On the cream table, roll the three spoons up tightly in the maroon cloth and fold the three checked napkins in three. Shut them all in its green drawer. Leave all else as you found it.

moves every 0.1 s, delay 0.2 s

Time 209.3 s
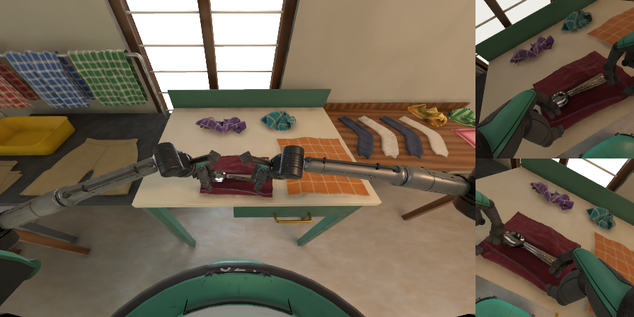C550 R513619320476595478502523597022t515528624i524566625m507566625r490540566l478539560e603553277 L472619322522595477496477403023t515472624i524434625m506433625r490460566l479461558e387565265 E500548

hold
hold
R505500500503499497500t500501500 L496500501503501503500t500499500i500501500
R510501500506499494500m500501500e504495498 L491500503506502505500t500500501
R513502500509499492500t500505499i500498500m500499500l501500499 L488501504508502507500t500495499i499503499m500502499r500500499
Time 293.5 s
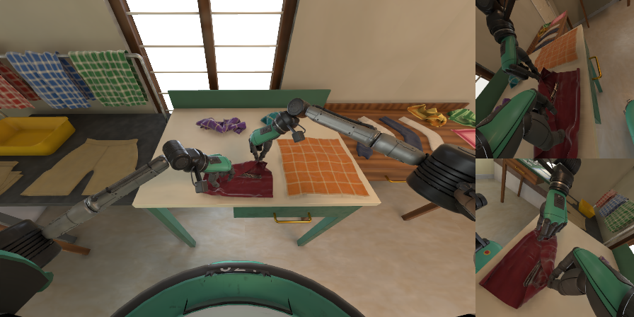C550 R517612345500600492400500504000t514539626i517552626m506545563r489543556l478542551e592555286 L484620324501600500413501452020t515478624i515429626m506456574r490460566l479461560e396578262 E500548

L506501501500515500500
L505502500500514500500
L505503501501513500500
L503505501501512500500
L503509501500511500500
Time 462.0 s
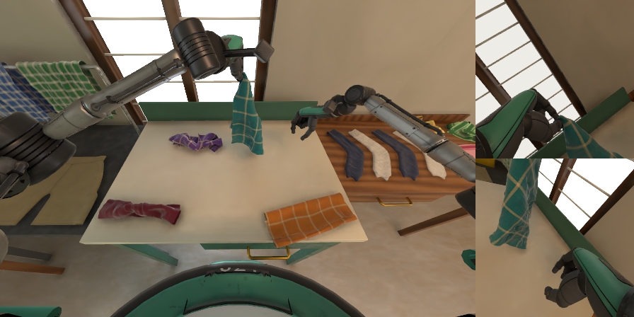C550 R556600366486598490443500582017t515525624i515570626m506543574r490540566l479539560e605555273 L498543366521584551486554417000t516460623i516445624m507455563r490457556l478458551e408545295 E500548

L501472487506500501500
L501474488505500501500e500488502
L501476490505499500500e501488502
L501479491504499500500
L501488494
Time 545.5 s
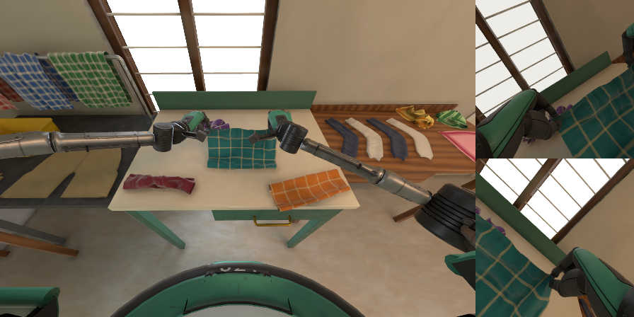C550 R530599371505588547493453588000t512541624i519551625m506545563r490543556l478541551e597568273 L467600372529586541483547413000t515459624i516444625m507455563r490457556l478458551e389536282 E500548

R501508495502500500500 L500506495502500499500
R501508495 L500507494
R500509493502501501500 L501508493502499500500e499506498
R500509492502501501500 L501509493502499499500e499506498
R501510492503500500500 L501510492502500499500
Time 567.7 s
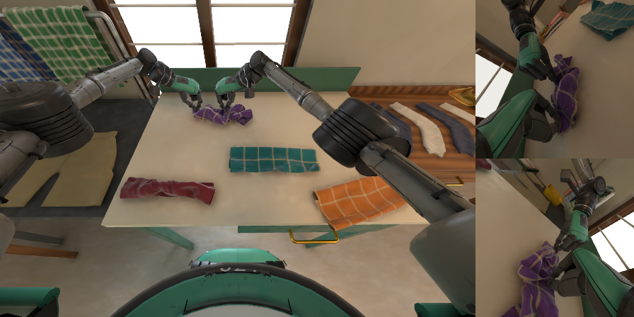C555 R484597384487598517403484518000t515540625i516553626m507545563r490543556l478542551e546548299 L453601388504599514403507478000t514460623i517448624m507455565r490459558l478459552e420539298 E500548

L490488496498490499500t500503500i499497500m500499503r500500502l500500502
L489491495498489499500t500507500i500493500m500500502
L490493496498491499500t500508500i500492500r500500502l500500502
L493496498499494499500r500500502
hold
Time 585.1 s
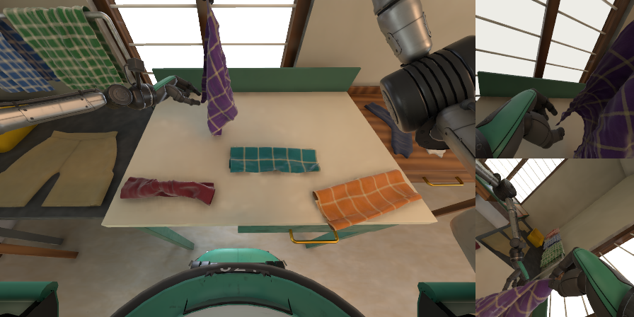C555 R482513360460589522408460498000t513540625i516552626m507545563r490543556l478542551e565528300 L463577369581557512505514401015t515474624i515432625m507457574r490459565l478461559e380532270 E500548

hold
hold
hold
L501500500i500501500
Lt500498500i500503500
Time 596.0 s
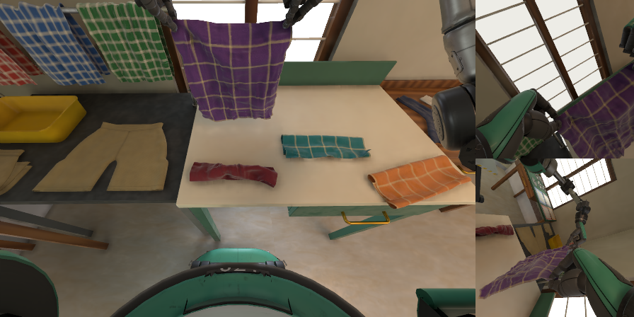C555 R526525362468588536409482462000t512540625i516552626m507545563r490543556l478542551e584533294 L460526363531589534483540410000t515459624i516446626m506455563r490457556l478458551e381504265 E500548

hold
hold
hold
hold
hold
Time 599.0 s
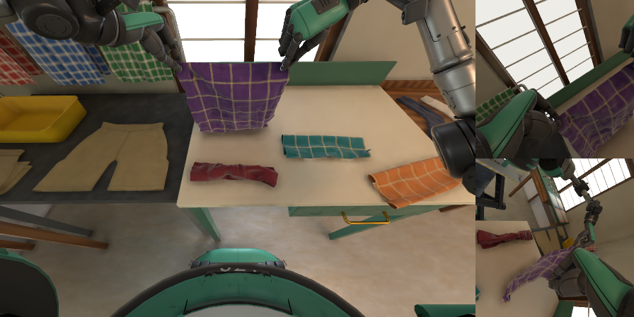C555 R527543350477592531410492457000t512540625i516552626m507545563r490543556l478542551e591543288 L460543350529592527483533407000t515459624i516446626m506455563r490457556l478458551e377511260 E500548

R499511481499498498500 L500512482496500500500e496503492
R500511482499498498500 L500512481496500500500e496502491
R500511482499498497500 L500511481497500501500
R500511482499499497500 L500511482497500501500
R499511482499499498500 L500511483496501501500
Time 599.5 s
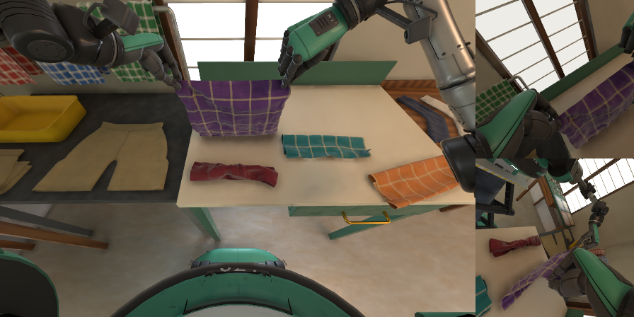C555 R527549340480594528411495455000t512540625i516552626m507545563r490543556l478542551e596546284 L460549341529593521483527405000t515459624i516446626m506455563r490457556l478458551e374513256 E500548

R500510483499499498500 L500511483496501501500
R500510484499499497500 L500510484496500501500
R500510484499499497500 L500510484497500500500
R500510484499499498500 L500510485497500500500
R500509485499499498500 L500510485497500501500
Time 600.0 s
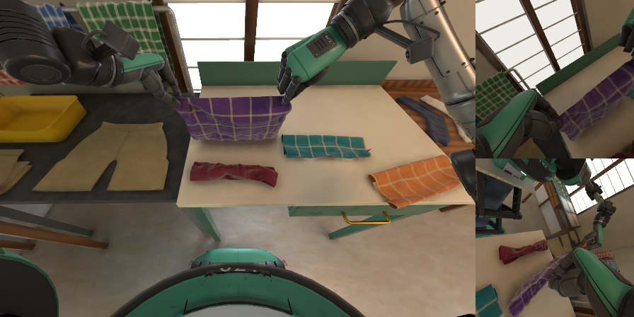C555 R527554332484595527412498453000t512540625i516552626m507545563r490543556l478542551e600549279 L460554333527595516482521404000t515459624i516446626m506455563r490457556l478458551e372516252 E500548

R500509486499499498500 L500509486496500501500
R499509486499499498500 L500509487496500501500
R499509487499499498500 L500508488
R500508488 L500508488497500501500
R500507489499499499500 L500507488
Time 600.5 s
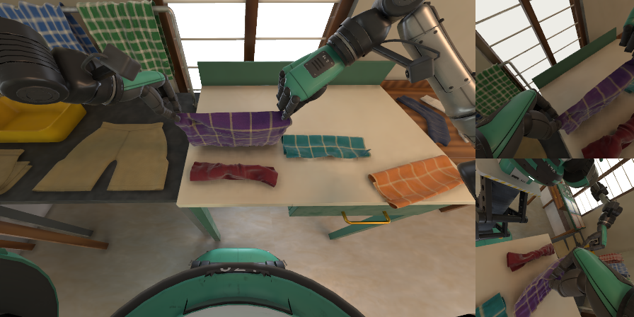C555 R526559324487596525412501452000t512540625i516552626m507545563r490543556l478542551e603551276 L460559325527596511482516403000t515459624i516446626m506455563r490457556l478458551e371518249 E500548

R500507489499499498500 L500507489497500500500
R500507490 L500506492497500500500
R500506491 L500506494
hold
L500501498499500500500
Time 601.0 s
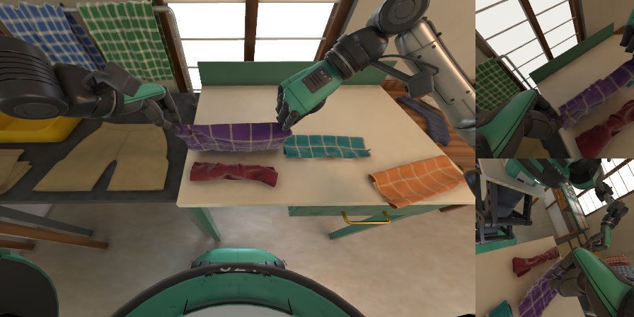C555 R526563319490596524413503451000t512540625i516552626m507545563r490543556l478542551e605552273 L460563319526596506482511402000t515459624i516446626m506455563r490457556l478458551e370520247 E500548

hold
hold
hold
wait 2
R500501503501500499500 L501501503502500500500
R500502508502500499500 L501502506503500500500
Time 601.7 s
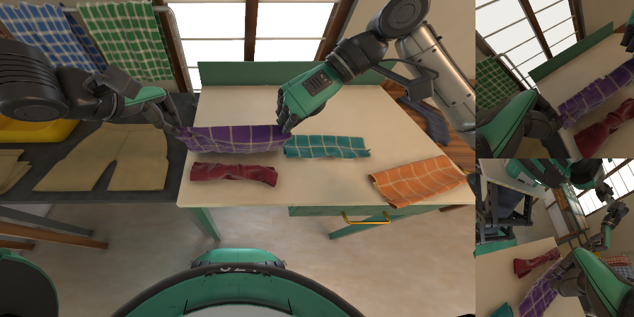C555 R526564318490597524413503451000t512540625i516552626m507545563r490543556l478542551e605552272 L460564318526596505482510402000t515459624i516446626m506455563r490457556l478458551e370521247 E500548

R501502512503500500500 L501503509503500500500
R501503513503500501500e499498502 L501503512503500499500
R502503514503500500500 L501503514504500499500
R502504515503500500500 L501503515505500499500
R501504516503500500500 L501504516505500499500e503496507
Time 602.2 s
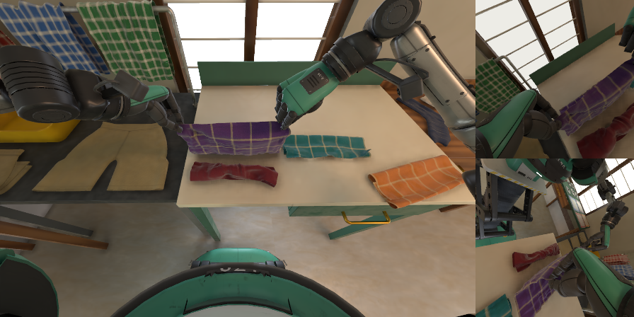C555 R527565322490596527413505451000t512540625i516552626m507545563r490543556l478542551e605552273 L461565323526596509482514403000t515459624i516446626m506455563r490457556l478458551e371520248 E500548

R501504517504500500500 L501504517505500499500
R501504518504500500500 L502504518505500499500
R502505519504499500500 L502505518505500499500
R502505519504499500500 L502505519505500499500
R502505519504500500500 L501505519505500499500
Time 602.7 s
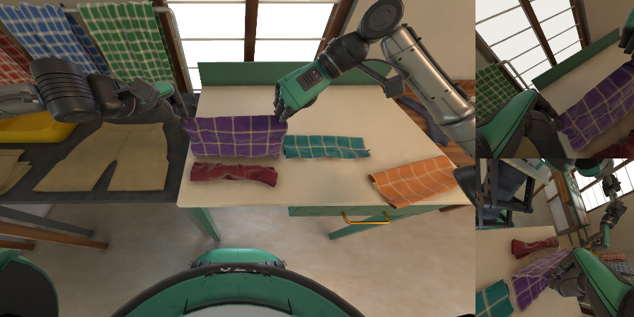C555 R527567331490594533413508451000t512540625i516552626m507545563r490543556l478542551e603552275 L461568332528594517482523404000t515459624i516446626m506455563r490457556l478458551e372519253 E500548

R501505519504500501500 L501505519505500499500
R501505519504500501500 L501505519506500499500
R501505519504500500500 L502505519506500499500
R502505519504500500500 L501505519505500499500
R502505518504500500500 L501505518505500499500
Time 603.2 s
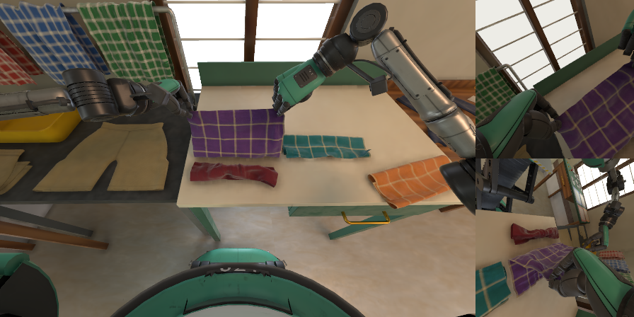C555 R528570342488591539413510451000t512540625i517552626m507545563r490543556l478542551e600553277 L462570342529592526482532407000t515459624i516446626m506455563r490457556l478458551e374519258 E500548

R502505517504499500500 L501505517505500499500e506499511
R501505516503499500500 L501505516505499499500e505500510
R501505514503500500500 L501504516504499499500e504503509
R501505513 L502505514504500500500e503506508
R501503513503500500500 L501502514504500500500e505504508
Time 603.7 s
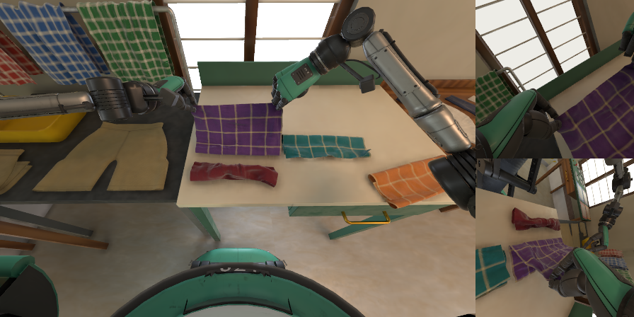C555 R529572351488589544414513451000t512540625i517552626m507545563r490543556l478542551e596553280 L463572351531589533483539410000t515459624i516446626m506455563r490457556l478458551e377519263 E500548

R501503511 L501503511503500499500
R501502509502500500500 L501502509503500499500
L500504505
R501500502501500500500
hold
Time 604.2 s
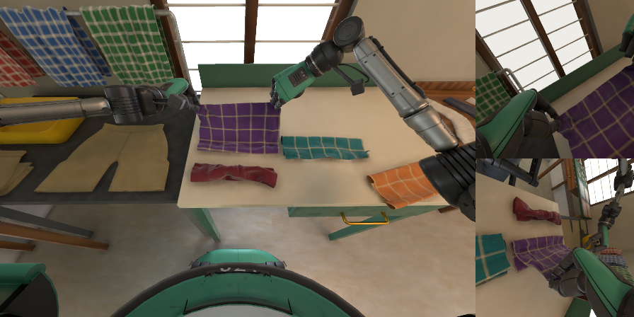C554 R530575357488588547414514451000t512540625i517552626m507545563r490543556l478542551e594554282 L464576358531587538483544412000t515459624i516446626m506455563r490457556l478458551e379523268 E500548

hold
hold
hold
hold
R499503498 L500502499
R499505496501499499500 L500505497501500500500
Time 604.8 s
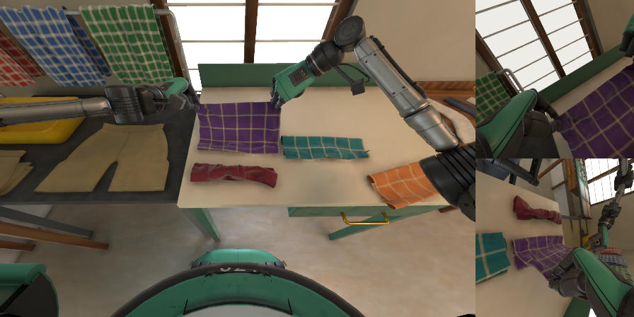C554 R530575357488587547414515451000t512540625i517552626m507545563r490543556l478542551e594554282 L464576358531587538483544412000t515459624i516446626m506455563r490457556l478458551e379523268 E500548

R500507495502499498500 L500507495502500499500
R500508495503499498500 L499508494
R500509493 L499508494502500499500
R500509493502499499500 L500509494
R500510492503498498500 L500510493502500500500
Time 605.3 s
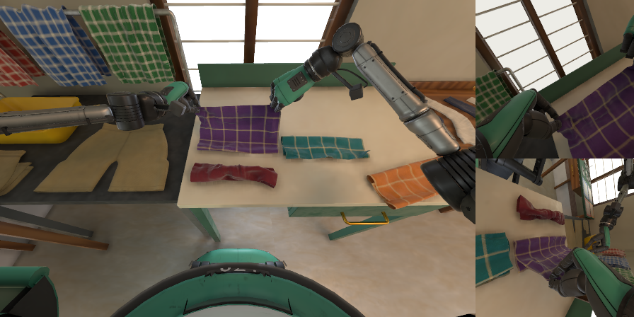C554 R530578356489586549415517451000t512541625i517552626m507545563r490543556l478542551e595555280 L463578357532586540484546413000t515459624i516446626m506455563r490457556l478458551e378526267 E500548

R499510491503498498500 L500510493502500500500
R499511490503499498500 L500511491502500499500
R500510490503499499500 L500511490502500499500
R500511490503498499500 L500511489503500499500
R501511489503498498500 L500510490503500500500
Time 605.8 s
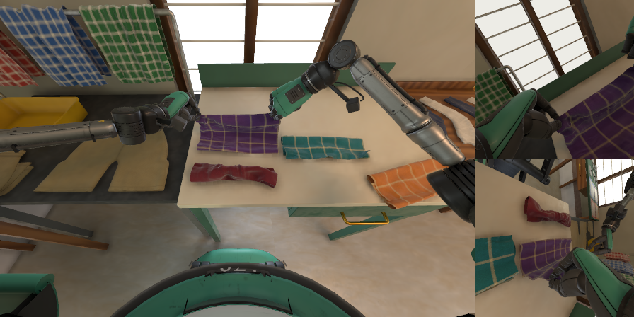C554 R529583352491584553416522450000t512541625i517552626m507545563r490543556l478542551e598558276 L463583353533585542484549414000t515459624i516446626m506455563r490457556l478458551e377530265 E500548

R500511488503498498500 L500511489503500500500
R500511488503498498500 L500511489502500499500
R500511488503498498500 L500512488503500499500
R500511489504498498500 L500511489503500499500
R501511489504499498500 L500511489503500500500e499505498
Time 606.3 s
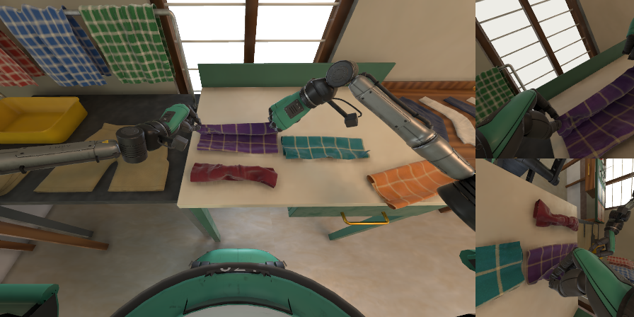C554 R529589346491582557419527448000t512541625i517552626m507545563r490543556l478542551e602560271 L463589348533582546485553417000t515459624i516446626m506455563r490457556l478458551e376534262 E500548

R500510489504499498500 L500510490504500500500
R500510489504498498500 L499510490504500499500
R500508490504498498500 L499509490504500499500
R500510490504498498500 L500510490504500499500
R500509491504498498500 L501510491504500499500
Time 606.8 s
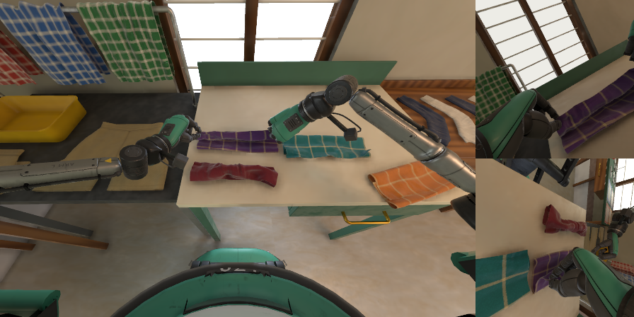C555 R529593340492578563421534448000t512541625i517552626m507545563r490543556l478542551e605560266 L463593342534579551485558420000t515459624i516446626m506455563r490457556l478458551e375537260 E500548

R500509492504498498500 L500509492504500499500
R500508493505498498500 L500508493504500500500
R500507494505498499500 L500508494504500500500
R500506494505498499500 L500506495504500499500
R500504497503498499500 L500504497
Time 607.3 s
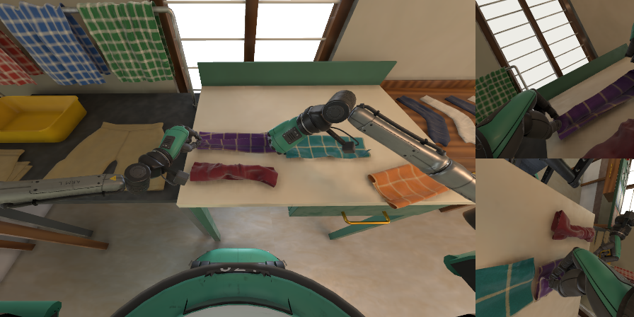C555 R529598336493573568424541449000t512541625i517552626m507545563r490543556l478542551e608561261 L463598338535575557486564424000t515459624i516446626m506455563r490457556l478458551e375540258 E500548

hold
R500499500 L500500500
hold
hold
R500500500
hold
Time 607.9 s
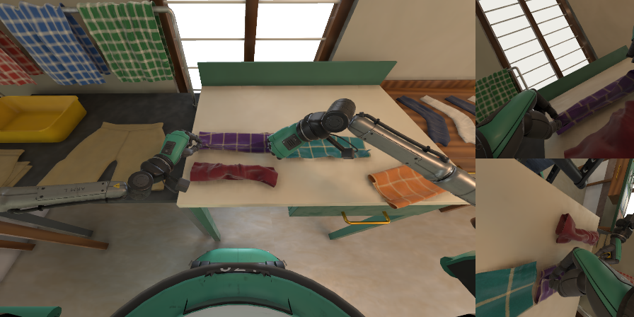C555 R529599335492570571426544449000t512541625i517552626m507545563r490543556l478542551e609560260 L463600337536572559487567427000t515459624i516446626m506455563r490457556l478458551e375542258 E500548

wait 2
R500501498502500499500 L500501499502500500500
R501502496504499498500 L500502498504500500500
R501502494506499498500 L500503497505500499500
R501502494505499498500 L500502498505500499500
R500501496503499499500 L500501498
hold
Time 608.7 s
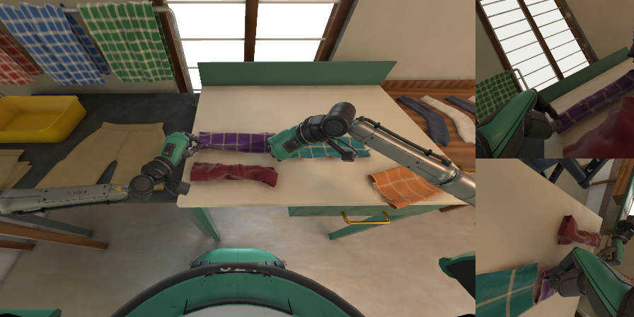C555 R530600334493567574428548450000t512541625i517552626m507545563r490543556l478542551e610560258 L463600337536569562487570430000t515459624i516446626m506455563r490457556l478458551e376543258 E500548

R500500500
hold
L500500500
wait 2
R501499500t504511496i502490496m500500502r500499501l500500501 L500499501t501491497i502510496m500501501r500500501l500500501
R502498501t504506498i501495498m500499506r500498505l501498505 L501498501t501496499i501505498m500501505r500501504l500501503
R503498502t503496500i499505500m500497508r500499506 L501497502501500500500t500506500i499495499m500500506r500501506l500501505
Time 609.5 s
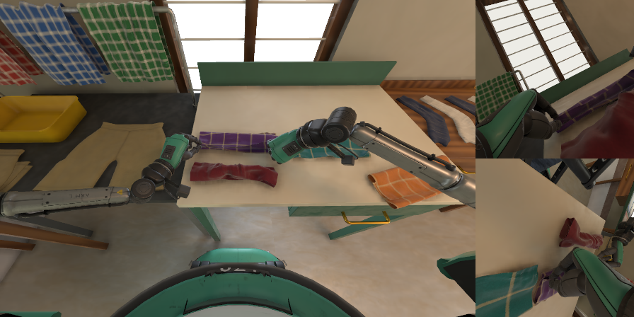C555 R530600333493565576428549451000t512541625i517552626m507545563r490543556l478542551e611560257 L463601336536568564487572431000t515459624i516446626m506455563r490457556l478458551e376544258 E500548

R503498502500500499500t503498500i499504500m500499508r500498508l501498507 L501497502t501503500i500499500m500501505r500502508l501502507
R503498502t504493500i499507500m500500506 L500497503t500509500i499494500m500500502
R503497502t501498500i499503500m500500502 L501497503t500504500i499497500m500500502r500502503l501501503
R503498502501500500500t500494500i499505500m500500502r500500502 L500497503t500507500i499493500m500500502r500500502
R502498501t500490500i499509500l500500501 L500497502t500508500i499491500m500500502r500500501l500500501
